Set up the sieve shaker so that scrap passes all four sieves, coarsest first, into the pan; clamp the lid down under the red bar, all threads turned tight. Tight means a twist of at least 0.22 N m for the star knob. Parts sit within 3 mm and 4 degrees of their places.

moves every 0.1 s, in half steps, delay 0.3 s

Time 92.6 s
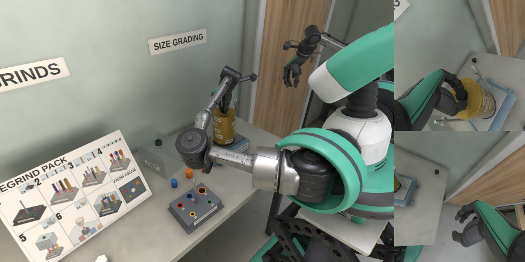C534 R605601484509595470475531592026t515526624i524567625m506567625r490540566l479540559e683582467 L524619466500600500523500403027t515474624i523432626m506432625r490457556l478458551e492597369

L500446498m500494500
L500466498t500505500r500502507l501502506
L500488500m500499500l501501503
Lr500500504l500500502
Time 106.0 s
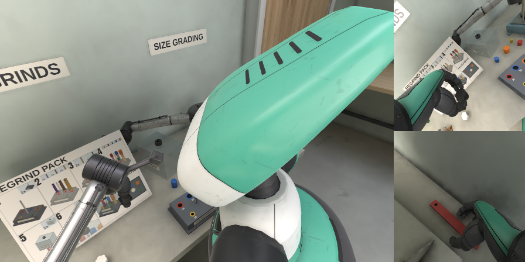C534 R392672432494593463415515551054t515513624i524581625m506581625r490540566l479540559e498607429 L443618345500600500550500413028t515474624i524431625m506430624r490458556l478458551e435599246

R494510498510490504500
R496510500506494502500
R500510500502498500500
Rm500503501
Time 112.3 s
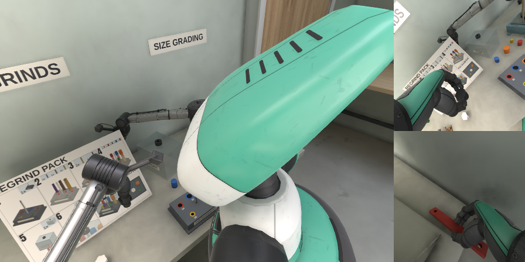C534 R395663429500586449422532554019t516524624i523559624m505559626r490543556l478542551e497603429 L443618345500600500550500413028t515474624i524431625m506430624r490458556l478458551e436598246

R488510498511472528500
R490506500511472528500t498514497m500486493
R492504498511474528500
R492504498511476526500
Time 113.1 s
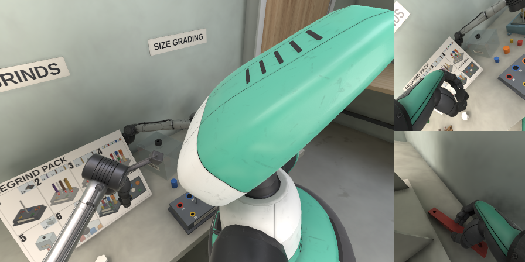C534 R389671430487590459402494519020t515524624i523558623m506558626r490543556l478542551e499615427 L443618345500600500550500413028t515474624i524431625m506430624r490458556l478458551e436598246

R500514500
hold
hold
R502498500
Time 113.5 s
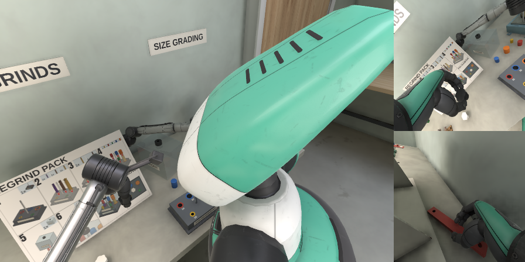C534 R388673429485591461402490514020t515523624i523558624m506558626r490543556l478542551e499616426 L443618345500600500550500413028t515474624i524431625m506430625r490458556l478458551e436598246

hold
R502500500t500511498m499489495
Rt500504500m500496499
Rt500499500i500501500m500501500
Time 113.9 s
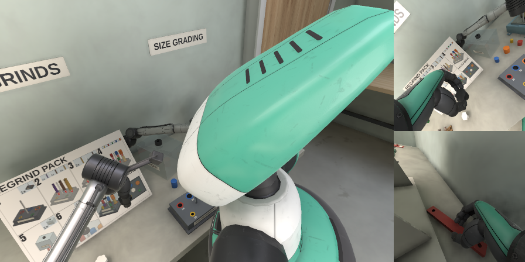C534 R388674429484591460402489515020t514523624i523559624m506558626r490543556l478542551e499617426 L443618345500600500550500413028t515474624i524431625m506430625r490457556l478458551e436598246

Rt500499500i500502500
Rt500499499i500503500m500502499
Rt500498499i500503500m500502499
Rt500495500i500507501m500507500r500499501l500499501
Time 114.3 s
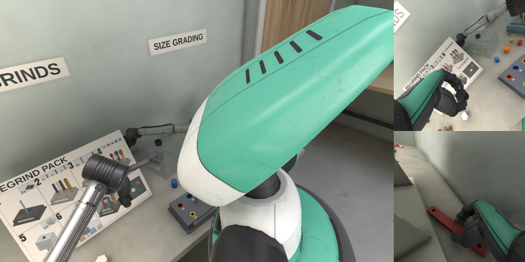C534 R388674429484591461402490515023t514522625i523559624m506560626r490543556l478542551e499617426 L443618345500600500550500413028t515474624i524431625m506430625r490457556l478458551e436598246

Rt500490500i501513501m500517500r500499502l500500503
Rt501493501i501514502m500516500r500498506l500499504
Rt501497500i501511501r500499504l501497504
Rt501502500r500497504l501498505
Rr500498503l500500503
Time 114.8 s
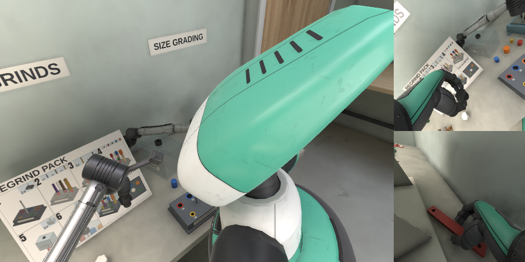C534 R388674429485591461402490515035t514517624i523567624m506567626r490542557l478541552e499617426 L443618345500600500550500413028t515474624i524431625m506430625r490457556l478458551e436598246

R500500500502500500500r500499503l500500503
R498500500506504496500r500500502
R498498500512508490500r500500502e494474506
R496498500518512484500r500501502
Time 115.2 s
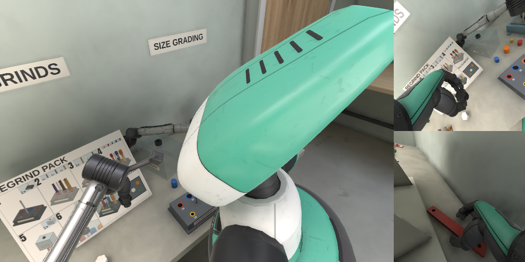C534 R388674429485591461402490515048t515515624i524578625m506578625r490539562l479539557e499617426 L443618345500600500550500413028t515474624i524431625m506430625r490457556l478458551e436598246

R496498500520514482500
R496502498522514483500
R498502500524514485500
R498502500522512489500
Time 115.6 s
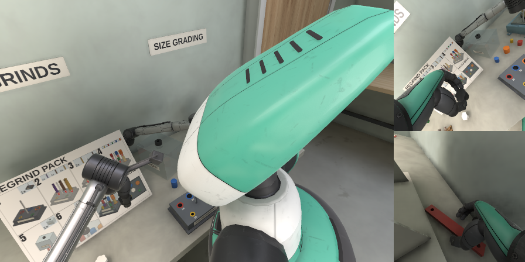C534 R388674430489594468402495519048t515515624i524578625m506578625r490539565l478539559e498613427 L443618345500600500550500413028t515474624i524431625m506430625r490457556l478458551e436598246

R498502500518510492500
R500506500512506494500
R500508502
hold
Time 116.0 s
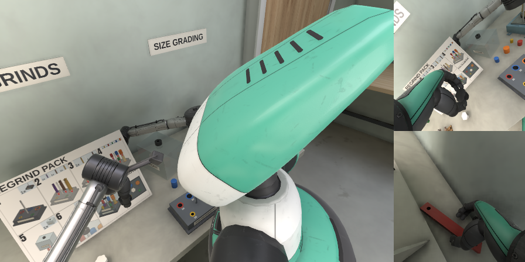C534 R387675430496599484404501528048t515515624i524578625m506578625r490540566l478539559e495608426 L443618345500600500550500413028t515474624i524431625m506430625r490457556l478458551e436598246

hold
hold
Rt500505500i500495500m500496501
hold
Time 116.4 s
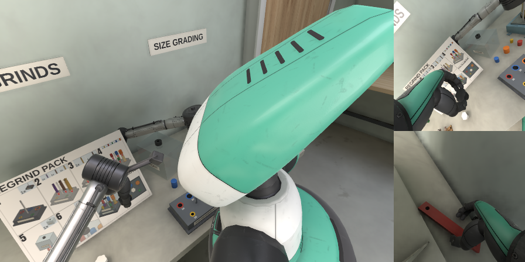C534 R387675431498599489405501531047t515515624i524578625m507577625r490540566l478539559e493607425 L444618345500600500550500413028t515474624i524431625m506430625r490457556l478458551e436598246

Ri500495500
R504506500t500498500i500495500m499495500
R504506500i500495500m499495500
Ri500495500m499495500
Rt500499500i500495500m500495500
Ri500495500m500495500
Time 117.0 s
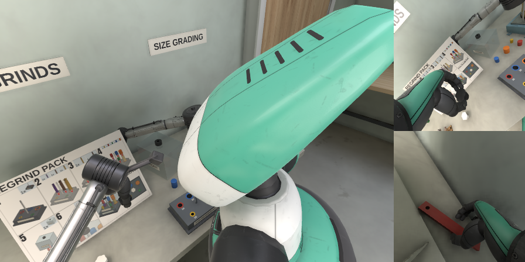C534 R387675431498599489405501531040t515519624i524572625m507575625r490540566l478539559e493607425 L444618345500600500550500413028t515474624i524431625m506430625r490457556l478458551e436598246

Ri500495500
Ri500495500m500496500 Lm499507498
Ri500495500m500496501
Ri500495500
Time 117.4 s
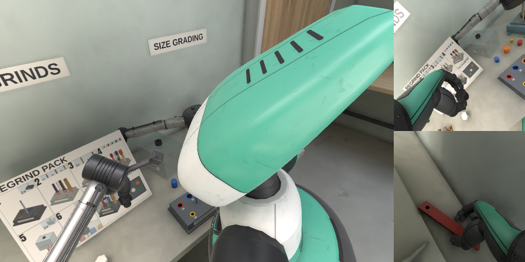C534 R387675431498599489405501531037t515516624i524566625m506570625r490540566l478539559e493607425 L444618345500600500550500413028t515474624i524431625m506430625r490457556l478458551e436598246

Ri500495500m500496501
Ri500499500m500495500
Ri500501500m500495500
Rm500495500
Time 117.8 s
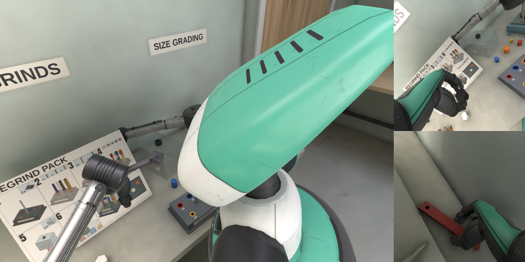C534 R387675431498599489405501531032t515516624i524560626m506566625r490540566l478539559e493607425 L444618345500600500550500413028t515474624i524431625m505430625r490457556l478458551e436598246

Rm500496500
Rm500496500
Rm500496500
Rm500496501
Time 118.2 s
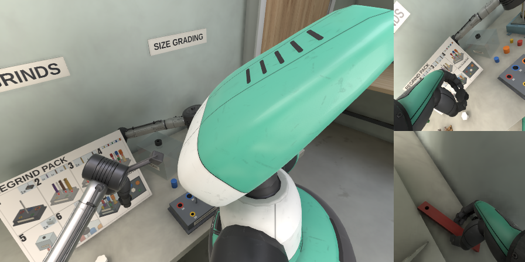C534 R387675431498599489405501531029t515516624i524559626m507561625r490540566l478539559e493607425 L444618345500600500550500413028t515474624i524431625m505430625r490457556l478458551e436598246

Rm500496501
Rm500496501
Rt500507499i499497499m500499499
Rt500514498i499494498m499497498r500500498l501500499
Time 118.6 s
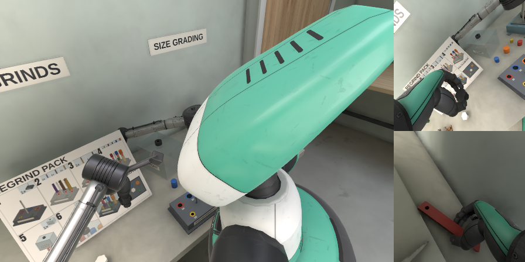C534 R387675431498599489405502531027t515516624i524560626m507556625r490540566l478539559e493607425 L444618345500600500550500413028t515474624i524431625m505430625r490457556l478458551e436598246

Rt501520497i498492497m499495497r500500497l501500497
Rt501519496i499492497m499493496
Ri499491497m499491496r500500497
Rr500500497l501500498
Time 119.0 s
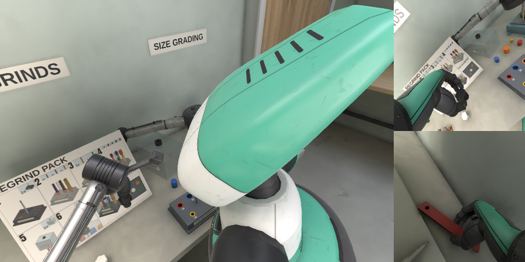C534 R387675431498599489405502531023t515518624i523558625m507555625r490540566l479539559e493607425 L444618345500600500550500413028t515474624i524431625m505430625r490457556l478458551e436598246

Rl501501498 Lt500486496m501507497
Rr500500497l500501498
Rt501519496l500500498
Rr500501497l500500498
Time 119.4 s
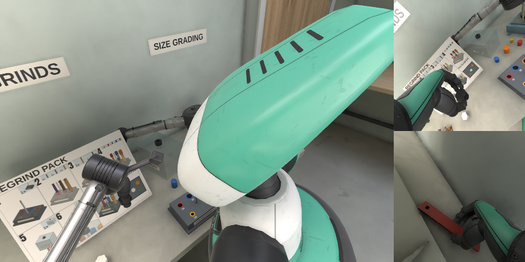C534 R387675431498599489405502531021t515520624i524557625m505555624r490540561l479539555e493607425 L444618345500600500550500413028t515474624i524431625m505430625r490457556l478458551e436598246

hold
hold
R504498504496504498500r499501498l500501499
R506492506492508496500
R508488508488512494500
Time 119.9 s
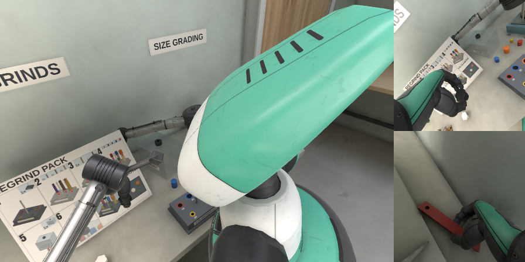C534 R387675431498599489405502531021t515520624i524557625m505555624r491541558l479540553e493607425 L444618345500600500550500413028t514474624i524432625m507431625r490457556l478458551e436598246

R508486506484518492500 Lt502485496
R512486508482524488500i498491497r500502499l500501499
R514486508480526487500
R516486508478528485500
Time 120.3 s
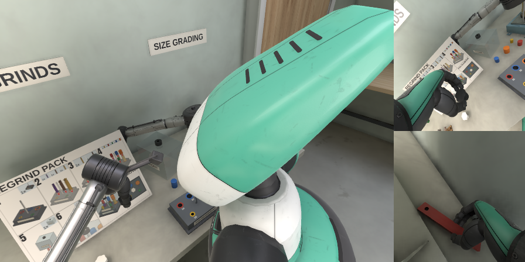C534 R388674432500599485407506535021t515520624i524557625m505555625r490541556l479541552e494606425 L443619345500600500550500413028t514474624i524432625m507431625r490457556l478458551e436598246

R516486508478528485500
R520476503476528489500
R522468499476526493500
R522466499480520497500e522482519
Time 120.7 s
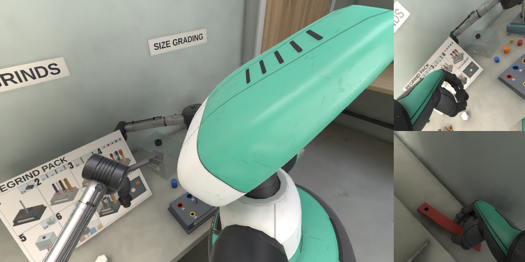C534 R391672433505595470416520550021t515520624i524557625m505555625r490543556l478542551e493605425 L443618345500600500550500413028t515474624i524432625m507431624r490457556l478458551e436598246

R518472498486514498500
R512480500492508498500
R506492498496504498500
R502496500
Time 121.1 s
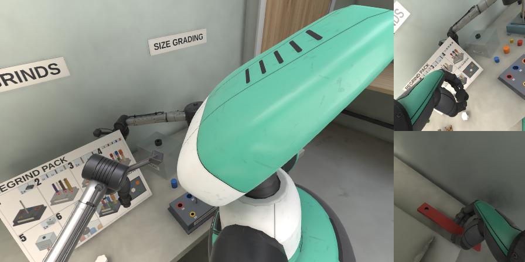C534 R395667432503589454427533560021t515520624i524557625m505555625r490543556l478542551e495603427 L443618345500600500550500413028t515474624i524432625m507431624r490457556l478458551e436598246

R500498500498500500500
hold
Rm500492497
hold
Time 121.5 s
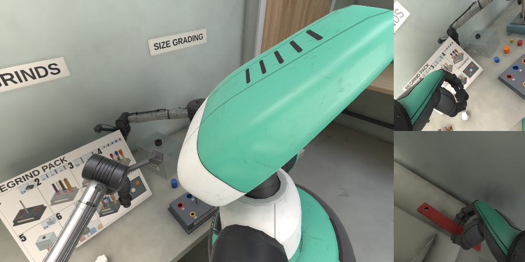C534 R397664432502587451430536562021t515520624i524557625m505555625r490543556l478542551e497602429 L443618345500600500550500413028t515474624i524432625m507431624r490457556l478458551e436598246

hold
R500470496500500502500 L496500484t503485496
R500438492500498502500t502518497i497490496 L491498468
R500416490 L489498452
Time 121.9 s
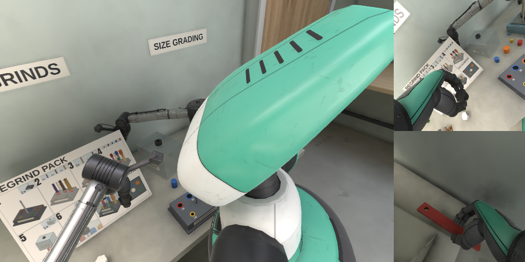C534 R397664432502587450430537562021t515520624i524557625m506555625r490543556l478542551e497602429 L443618345500600500550500413028t515474624i524432625m507431624r490457556l478458551e436598246

R500414490500496502500 L487498444
R498412490 L482500438
R498410490500498504500 L480500436
R498412490500498502500e502462500 L482500436
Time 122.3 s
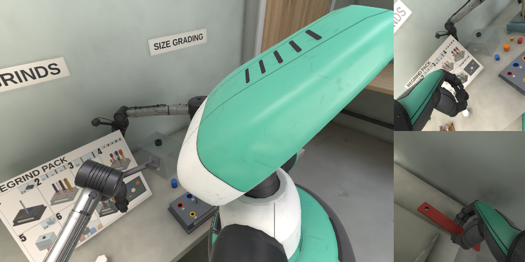C534 R396654431501587450429536561021t515520624i523557625m506555625r490543556l478542551e498599430 L442618340500600500550500413028t516474624i524432625m507431624r490457556l478458551e437599240

R498412492500496502500 L482500434
R498410490500496502500 L480498434
R498410490 L480498434
R498412490500498502500 L482498434e554486435
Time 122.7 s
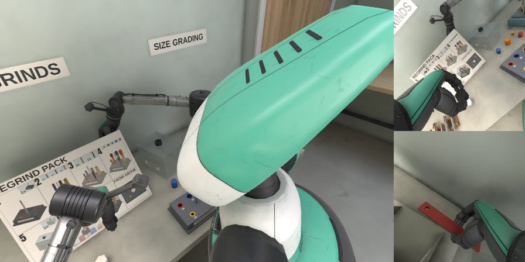C534 R396634429500587451427534560021t515520624i523557625m506555625r490543556l478542551e498590430 L438619325500600500550500413028t516474624i524432625m507431624r490457556l478458551e446600222

R500414488500496504500 L482500434
R504416484502494504500 L480498436t500485496m499506498
R509420478504494502500 L482500438
R519434464506490504500 L485500444
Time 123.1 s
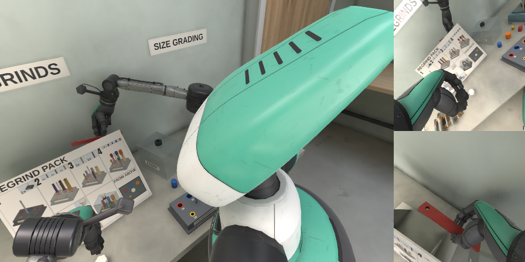C534 R395618427500587451426533559021t515520624i523557625m506555625r490543556l478542551e497585429 L434619313500600500550500413028t516474624i524432625m507431624r490457556l478458551e454599212

R531452449508486504500e528484513 L487500452
R544470437510482508500e543490525 L489498464
R552480427514476510500 L493498474
R558486419516472510500 L496498486
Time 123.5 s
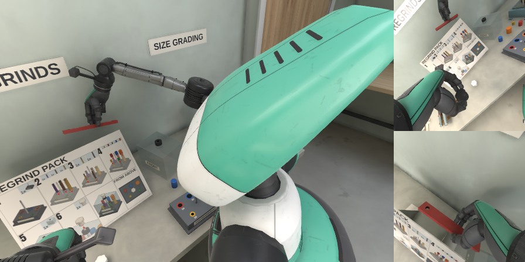C534 R397603422500588453422530556021t515520624i523557625m506555625r490543556l478542551e497580428 L430619301500600500550500413028t515474624i523432625m506431624r490457556l478458551e466596202

R560486412516472510500
R562488410514474510500 L500500498
R562488410514474510500
R562486412516474510500e522492507
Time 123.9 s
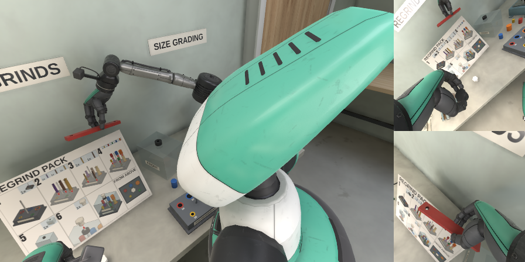C534 R407598408501593462413519545021t515520624i523557625m506555625r490543556l478542551e506579433 L429618295500600500550500413028t515474624i523432625m506431624r490457556l478458551e471594199

R560488418514474510500t500518496m500492496e520488505
R548490433512478508500
R533494453508486506500
R517496474504492502500
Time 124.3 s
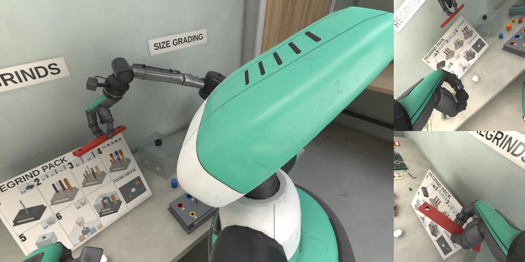C534 R419596390500596474405508530021t515520625i523557625m506555625r490543556l478542551e511578436 L429618295500600500550500413028t515474624i523432625m506431624r490457556l478458551e471594199

R508498488500496500500
hold
hold
hold
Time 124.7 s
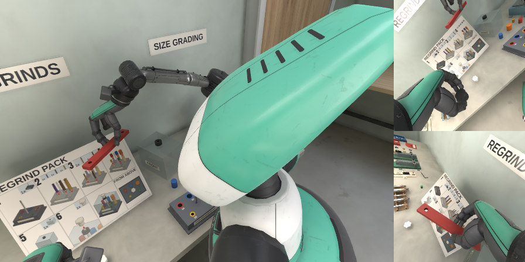C534 R427595380498598480402502520021t514520624i522557625m506555625r490543556l478542551e513577436 L429618295500600500550500413028t515474624i523432625m506431624r490457556l478458551e471593199

B499498498
B496492491
B491482480
B486472470
B481465462
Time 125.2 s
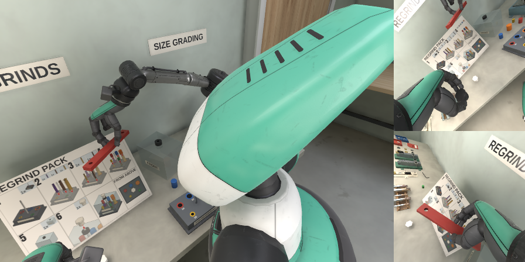C534 R427595379498598480402502519021t514520624i522557625m506555625r490543556l478542551e513577436 L429618295500600500550500413028t515474624i523432625m506431624r490457556l478458551e471593199

B478460456
Rt502518496i499491496 B476457453
B477456452
B477458454
